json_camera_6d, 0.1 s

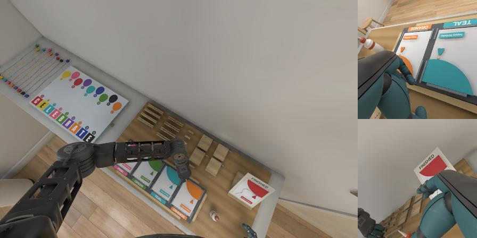R 242 497 590, -73 -57 37, 68 -68 28, 96, tips 16 -12 123, 24 106 124, 6 106 126, -10 40 66. L 15 264 767, 3 18 98, -27 -94 19, 27, tips 16 -17 108, 16 -75 108, 6 -44 74, -10 -40 66. Base. Head 3 69. Camera 874, 0 -36 -93
{"right": {"position": [0.242, 0.497, 0.590], "rotation": [-0.089, -0.451, -0.888, 0.675, -0.683, 0.279], "gripper": 0.096, "thumb": [0.016, -0.012, 0.123], "index": [0.024, 0.106, 0.124], "middle": [0.006, 0.106, 0.126], "ring": [-0.010, 0.040, 0.066]}, "left": {"position": [0.015, 0.264, 0.767], "rotation": [-0.962, 0.273, -0.022, -0.272, -0.944, 0.185], "gripper": 0.027, "thumb": [0.016, -0.017, 0.108], "index": [0.016, -0.075, 0.108], "middle": [0.006, -0.044, 0.074], "ring": [-0.010, -0.040, 0.066]}, "base": [0.000, 0.000, 0.000], "head": [0.045, 1.201]}

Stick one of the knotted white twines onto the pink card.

{"right": {"position": [0.242, 0.496, 0.590], "rotation": [-0.089, -0.451, -0.888, 0.675, -0.683, 0.279], "gripper": 0.096, "thumb": [0.015, -0.012, 0.123], "index": [0.024, 0.106, 0.124], "middle": [0.006, 0.106, 0.125], "ring": [-0.010, 0.040, 0.065]}, "left": {"position": [0.039, 0.244, 0.785], "rotation": [-0.816, 0.564, -0.129, -0.579, -0.791, 0.200], "gripper": 0.010, "thumb": [0.017, -0.030, 0.107], "index": [0.017, -0.063, 0.108], "middle": [0.006, -0.044, 0.074], "ring": [-0.010, -0.040, 0.066]}, "base": [0.000, 0.000, 0.000], "head": [0.043, 1.201]}
